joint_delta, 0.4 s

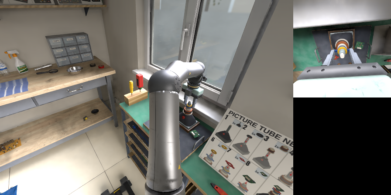R joints 32 41 -43 76 27 73 15, 361 -504 181, -1 -1 -100, -100 0 1, 48. Torso joints 432. Camera 3 96 681, 65 -50 -57, -61 -80 0

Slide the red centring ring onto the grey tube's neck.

R431472499577491452539526
